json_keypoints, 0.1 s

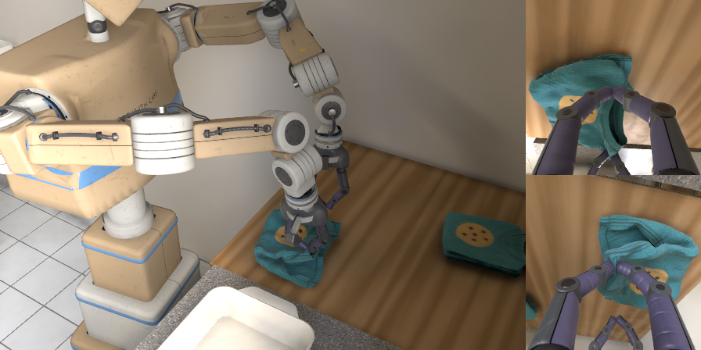R 498 -59 981, 8 22 -97, -100 4 -7, 0, tips 0 -5 147, 0 10 148. L 492 93 979, 8 -11 -99, 99 11 7, 0, tips 0 8 146, 0 -7 147. Base. Camera 700 -821 1720, -30 76 -58, 93 37 0
{"right": {"points": [489.4, -85.1, 1097.3, 508.4, -58.9, 981.3, 488.5, -58.2, 979.9], "thumb": [0.0, -5.4, 147.0], "index": [0.0, 10.1, 147.9]}, "left": {"points": [482.1, 106.5, 1097.4, 501.5, 93.9, 979.2, 481.6, 91.7, 977.9], "thumb": [0.0, 7.6, 145.7], "index": [0.0, -6.9, 147.0]}, "base": [0.0, 0.0, 0.000]}

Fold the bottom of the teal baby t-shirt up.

{"right": {"points": [489.6, -85.2, 1097.1, 508.6, -59.0, 981.1, 488.7, -58.3, 979.7], "thumb": [0.0, 29.9, 121.2], "index": [0.0, -38.9, 107.7]}, "left": {"points": [484.8, 105.2, 1090.1, 521.5, 96.2, 972.8, 466.2, 87.0, 969.6], "thumb": [0.0, 29.5, 145.7], "index": [0.0, -28.9, 147.0]}}
